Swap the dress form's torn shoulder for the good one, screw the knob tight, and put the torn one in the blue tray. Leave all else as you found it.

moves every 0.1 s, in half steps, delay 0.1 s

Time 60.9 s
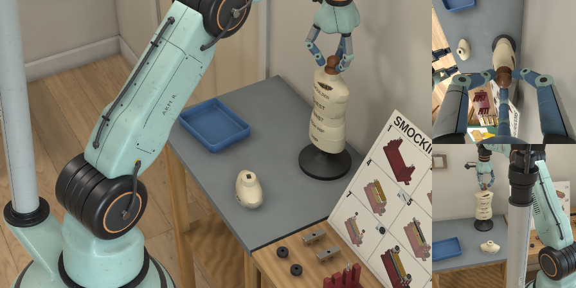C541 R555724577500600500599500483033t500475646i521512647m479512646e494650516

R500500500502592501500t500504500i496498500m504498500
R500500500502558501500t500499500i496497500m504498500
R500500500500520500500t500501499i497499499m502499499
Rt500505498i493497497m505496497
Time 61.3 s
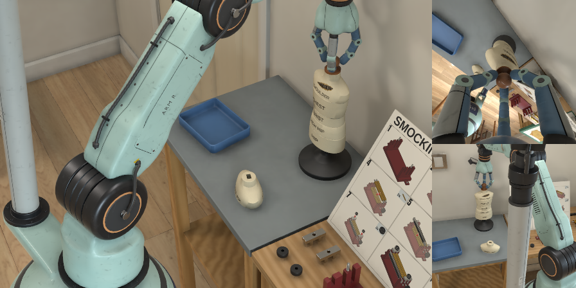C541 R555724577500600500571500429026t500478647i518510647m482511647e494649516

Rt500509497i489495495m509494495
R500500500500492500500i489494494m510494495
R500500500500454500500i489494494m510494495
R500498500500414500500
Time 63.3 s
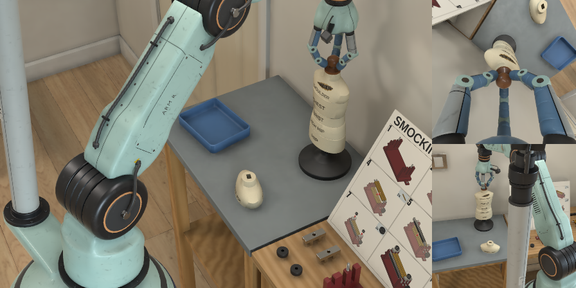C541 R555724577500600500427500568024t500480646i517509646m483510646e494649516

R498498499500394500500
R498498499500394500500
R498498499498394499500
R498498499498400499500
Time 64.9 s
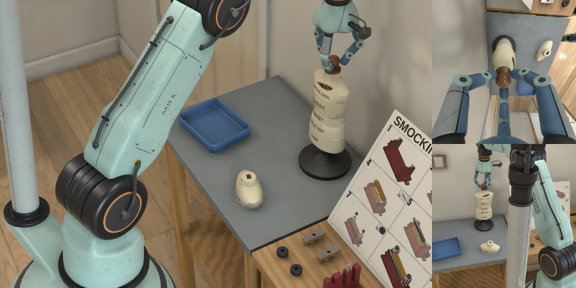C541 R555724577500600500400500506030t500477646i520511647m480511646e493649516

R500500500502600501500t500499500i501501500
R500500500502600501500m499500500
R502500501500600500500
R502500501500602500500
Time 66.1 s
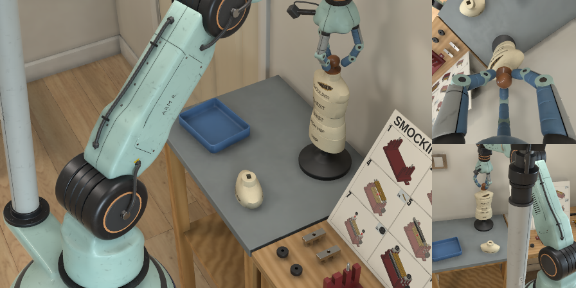C541 R555724577500600500570500572033t500476646i521512647m479512646e494649516

R500500500500600500500
R500500500500600500500
R500500500501600498500
R500500500501600498500t500505500i495498500m504498500
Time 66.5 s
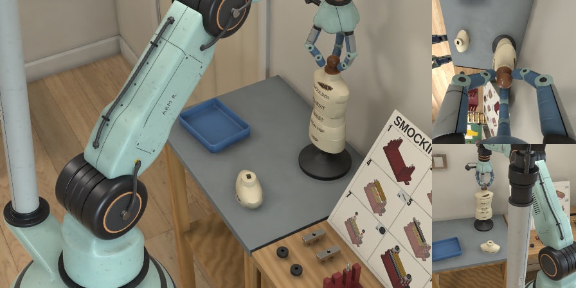C541 R555724577500600499600500504033t500476646i521512647m479512646e494650516

R500500500502600501500t500509500
R502500501502594501500t500504500i495498500m504498500
R502500501500558500500t500499500i498499499m500499500
Rt500503498i494497497m504497498
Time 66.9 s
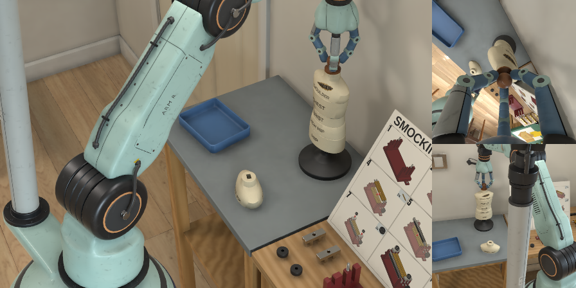C541 R555724577500600500576500435026t500480647i519510647m482511647e494649516

Rt500507497i491496496m509494496
R498500499500500500500t500508497i490495495m510494495
Rt500506498i492497497m507495497
R500500500500492500500
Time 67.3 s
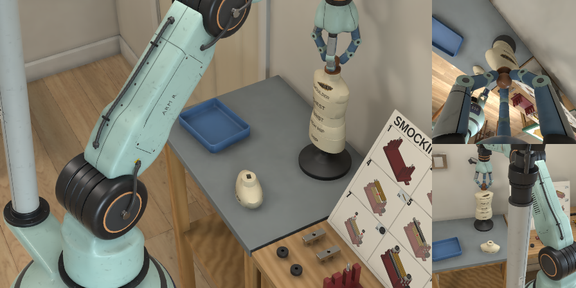C541 R555724577500600500570500428024t500481646i518509646m483511646e494650516

R500500500500454500500
R498500499500414500500
R498500499500396500500i492495496m508496496
R498500499500394500500t500506498i491494496m510496496
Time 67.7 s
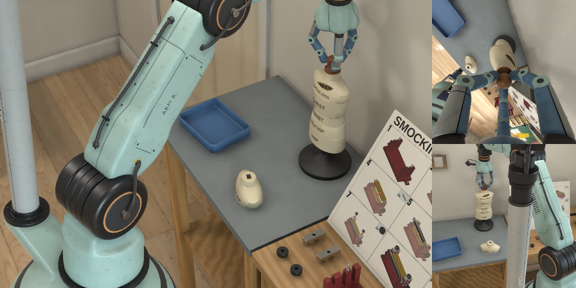C541 R555724577500600500594500465024t500481646i517511647m482510646e494649516

R498498499500394500500t500507497i490493495m511495495
R498498499498392499500
R500500500498394499500t500507497
R500498500500394500500
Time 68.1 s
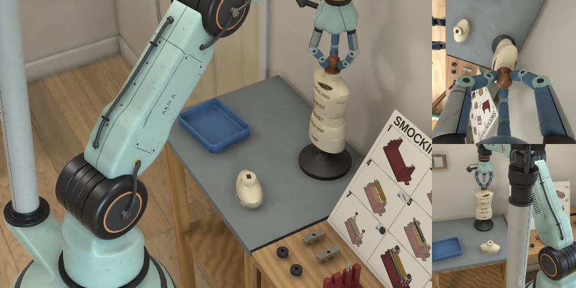C541 R555724577500600500590500544024t500481646i517510646m482510646e493649516

R498498499500392500500i490493495
R498500499500394500500
R500498500500394500500
R500498500498394499500
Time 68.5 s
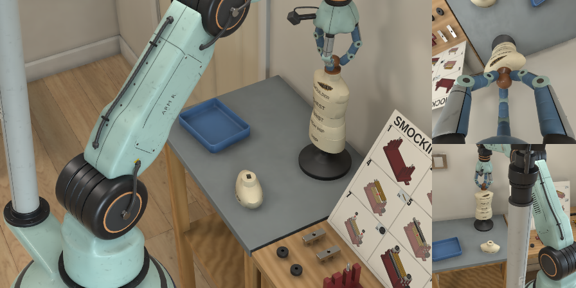C541 R555724577500600500530500595024t500481646i517510646m482510646e493649516

R498498499498392499500
R498498499500392500500i491493495m512496494
R501498498500392500500
R500498500498392499500
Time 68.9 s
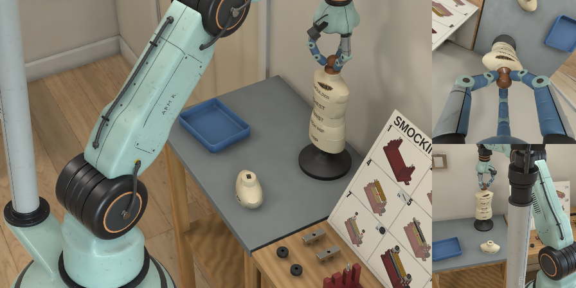C541 R555724577500600500451500587024t500481646i516510646m482510646e493649516

R498498499498394499500
R498498499500392500500
R500498500500394500500
R500498500500392500500
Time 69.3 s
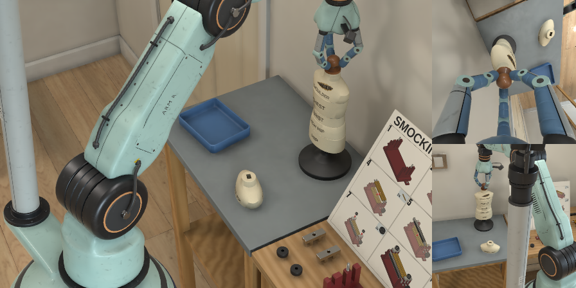C541 R555724577500600500403500525024t500481646i517510646m482510646e494649516

R498498499498392499500
R498498499498400499500
R498498499500438500500
R500498497500480500500
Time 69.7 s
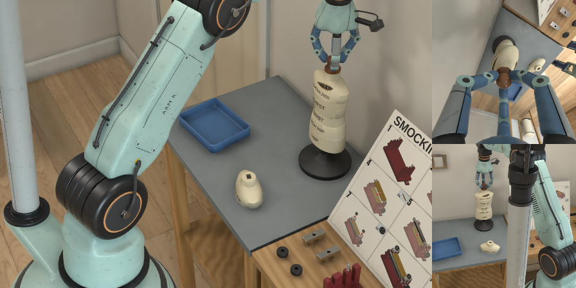C541 R555724577500600500412500452024t500481646i517509646m482509646e494649516

hold
hold
R500498497500508500500t500504498i496497498m506498498
R498498499500518500500t500499500i499500500m500500501
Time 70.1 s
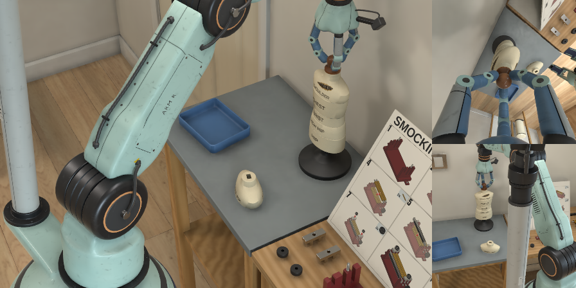C541 R555724577500600500414500449024t500480646i517509646m482509646e494649516

R500498500502534501500t500498500i502501500m498501500
R501500498502550501500t500497500i502502500m497502500
R501500498500572500500
R500500500500592500500
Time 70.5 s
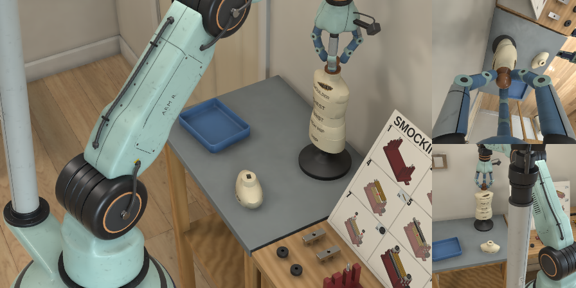C541 R555724577500600500403500478029t500477646i519510646m479511646e494649516

R499500502500598500500i501501500
R500500500500598500500t500499500i501501500
R500500500500602500500i501501500
R500500500500602500500i501501500
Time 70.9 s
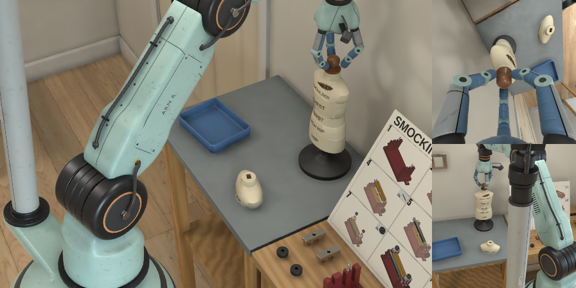C541 R555724577500600500413500550032t500476646i520512647m479512646e494649516

R500500500502600501500
R500500500502600501500
R500500500500598500500
R499500502500600500500
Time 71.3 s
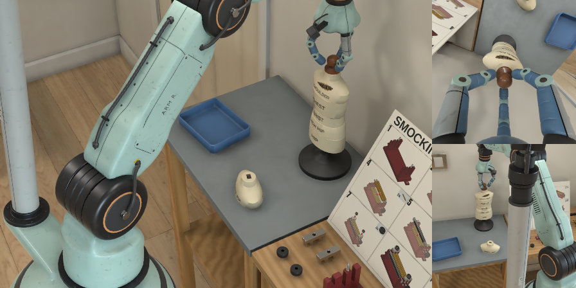C541 R555724577500600500473500596033t500476646i521512647m479512646e494649516

R499500502500598500500
R500500500500598500500
R500500500502598501500
R500500500502600501500
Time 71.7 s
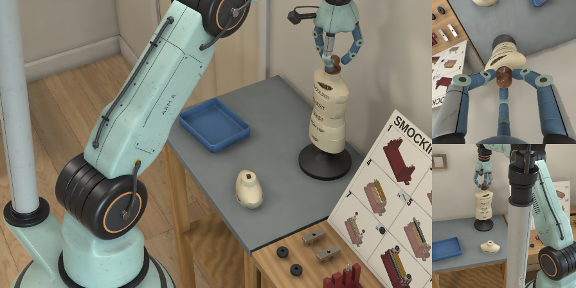C541 R555724577500600500547500588033t500476646i521512647m479512646e494649516

R500500500500600500500
R500500500500600500500
R500500500500600500500
R500500500500600500500
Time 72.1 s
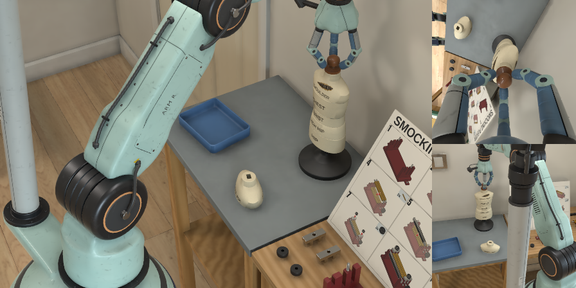C541 R555724577500600500595500532033t500476646i521512647m479512646e494649516

R500500500500602500500
R500500500501600498500t500505500i496497500m504498500
R500500500501600498500
R500500500502592501500t500505500i496497500m504498500
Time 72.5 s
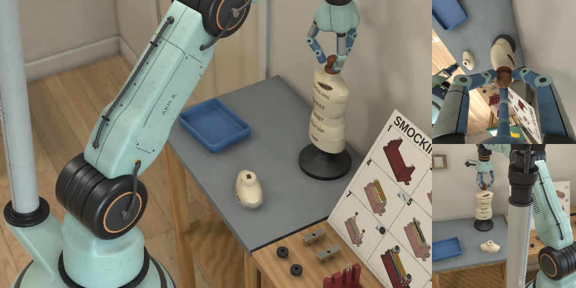C541 R555724577500600500590499456029t500478647i519511647m480511646e494649516

R500500500502556501500t500499500i499500500m504498500
R500500500500520500500t500502499i496499498m503499499
Rt500506498i492497497m506496497
Rt500508497i491496496m507495496
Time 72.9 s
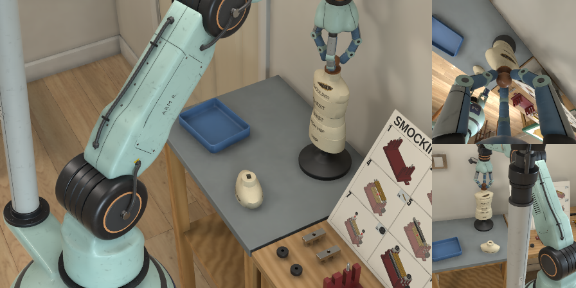C541 R555724577500600500570500428026t500479647i519510647m483510647e494649516

R500500500500492500500i491495496
R500500500500454500500
R500500500500414500500t500506498
R500500500500398500500i492494496
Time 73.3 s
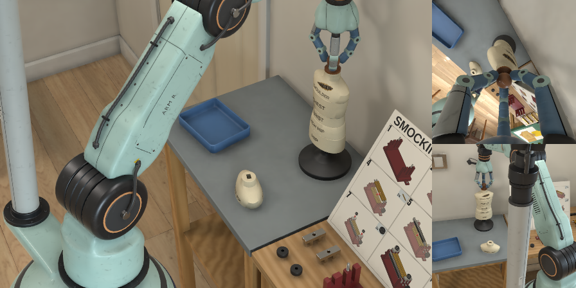C541 R555724577500600500585500447024t500480646i517511646m483509646e494649516

R500498500500396500500t500507497i491493496m509495496
R500498500500394500500t500508496i490492495m510495495
R500500500498394499500m511495495
R500500500498392499500
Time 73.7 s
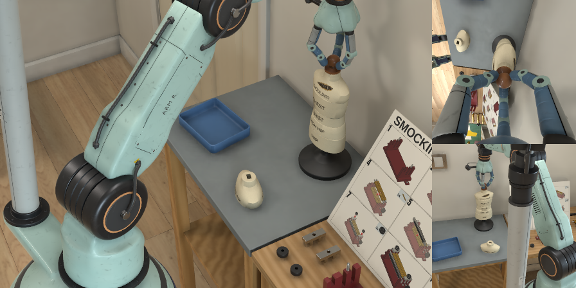C541 R555724577500600500597500524024t500480646i517510646m483509646e494649516

R500498500500392500500
R500498500500394500500i491492495
R500498500500394500500
R500498500500392500500
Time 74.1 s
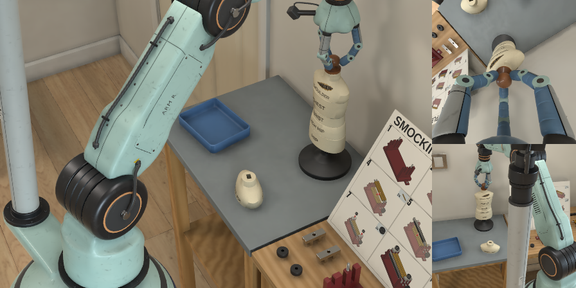C541 R555724577500600500549500587024t500480646i517510646m483509646e494649516

R500498500498392499500
R500498500498392499500
R499498502500394500500
R500498500500396500500
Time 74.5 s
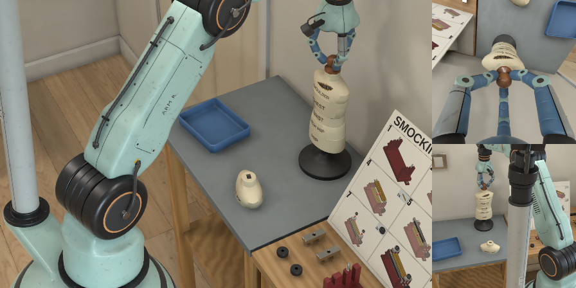C541 R555724577500600500470500595024t500480646i517510646m483509646e494649516

R500498500498392499500
R500498500498394499500
R498498499500392500500
R498498499500392500500
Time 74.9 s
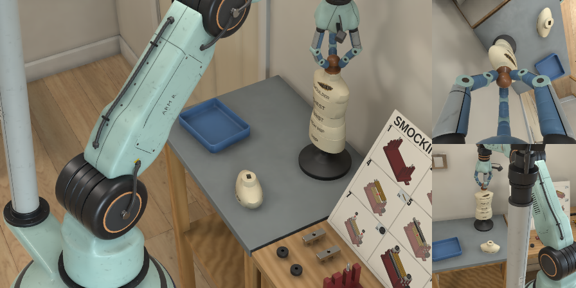C541 R555724577500600500410500543024t500480646i517510646m483509646e494649516

R500498500500394500500
R500498500498392499500
R498498499498402499500i491491495m510495495
R498498499500440500500
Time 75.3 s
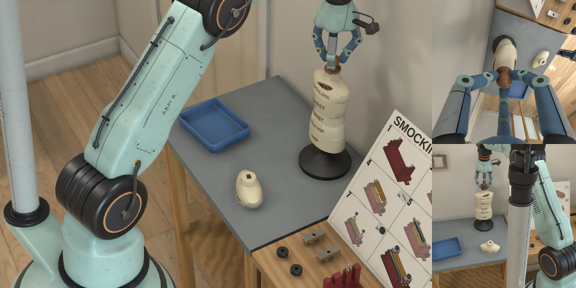C541 R555724577500600500406500465024t500480646i517510646m483509646e494649516

R500498500500478500500
Rt500508497i492493496m508496496
Rt500506498i494494497m506497497
hold
hold
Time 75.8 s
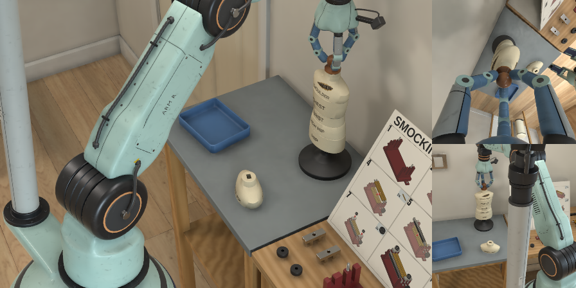C541 R555724577500600499414500449024t500480647i518509647m483509646e494649516

hold
R498498499
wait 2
R500498500502508501500t500505498i495495497m505498498
R500498500502518501500t500502499i498498499m502499499
R500498500500532500500t500499500i501501500m499500500
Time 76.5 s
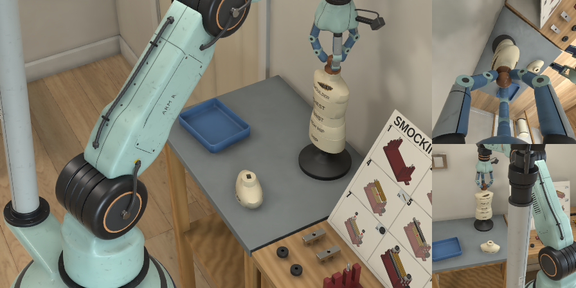C541 R555724577500600500412500452025t500479647i519509647m483510646e494649516

R500498500500548500500t500497500i502502500m497501500
R500500500500572500500t500497500i502502500m497501500
R500500500500592500500
R500500500500598500500i501502500m498501500
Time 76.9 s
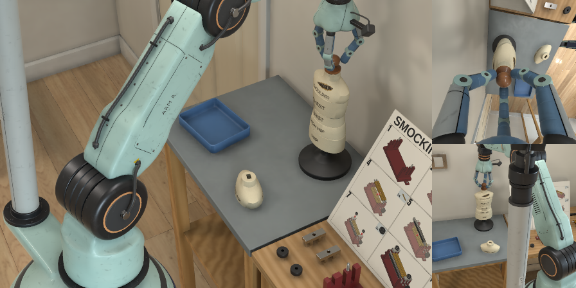C541 R555723577500600500400500496030t500476647i521510647m481511646e494649516

R500500500500598500500
R500500500500600500500
R500500500500598500500
R500500500500598500500
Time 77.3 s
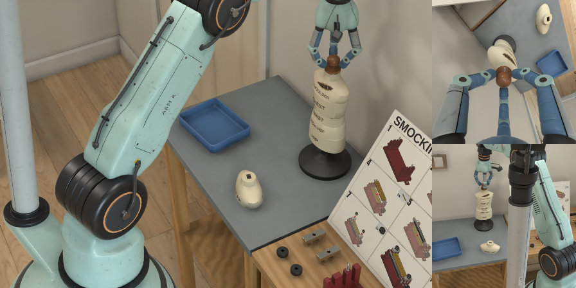C541 R555723577500600500425500566033t500475647i521512647m479512646e494649516

R500502500502600501500
R500502500502602501500
R500500500500602500500
R500500500500600500500
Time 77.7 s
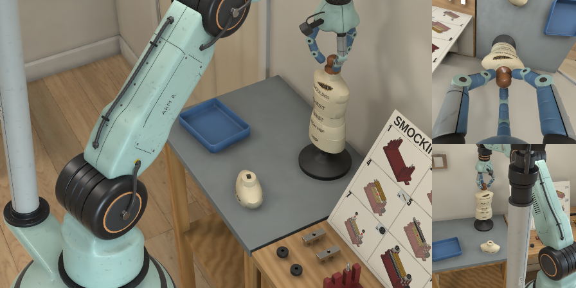C541 R555724577500600500491500600033t500475647i521512647m479512646e494649516

R500500500500600500500
R500500500500600500500
R500500500502600501500
R500500500502598501500
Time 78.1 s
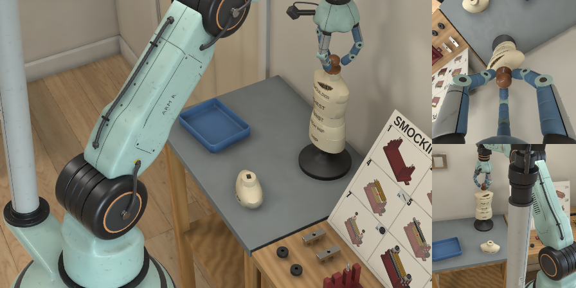C541 R555724577500600500562500578033t500475647i521512647m479512646e494649516

R501500498500600500500
R500500500500600500500
R500500500500602500500
R500500500500598500500
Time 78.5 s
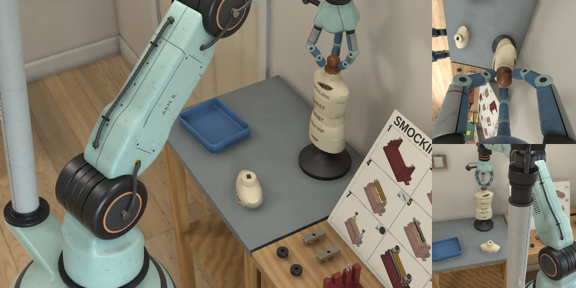C541 R555724577500600500599500513033t500475647i521512647m479512646e494649516

R500500500501600498500t500506500i495498500m504498501
R500500500501600498500
R500500500500592500500t500506500i495497500m504498500
R500500500500558500500t500501500i499500500m505497500
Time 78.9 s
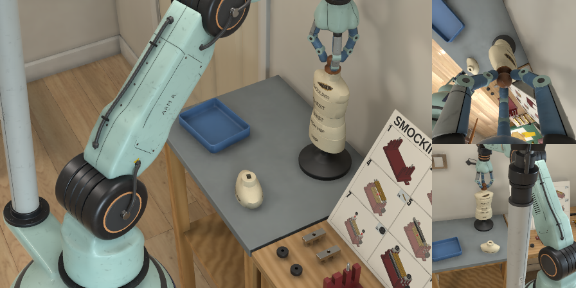C541 R555724577500600500581500441026t500480647i519511647m482511647e494649516

R500500500500520500500t500504498i494497497m505497497
Rt500508496i490495495m508494495
hold
R500500500500492500500t500507497i491496496m507494496
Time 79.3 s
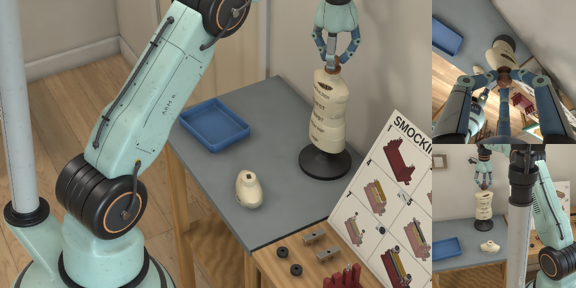C541 R555724577500600500570500428024t500481647i518510647m483511647e494649516

R500498500500454500500
R501498498500414500500
R501498498500396500500i492494496m508495496
R501498498500394500500t500508497i491493496m510495496
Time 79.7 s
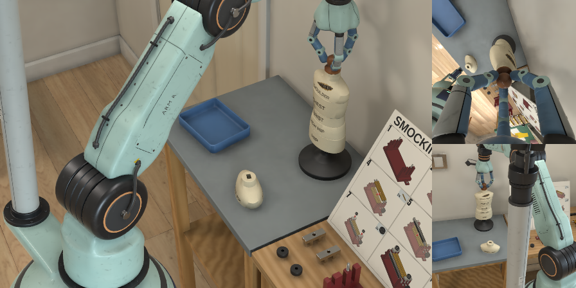C541 R555724577500600500593500464024t500480647i517511647m482509646e494649516

R501498498500392500500t500509496i490493495m511494495
R501498498500394500500t500510496i490493495
R500498500500394500500m511494495
R500498500498392499500
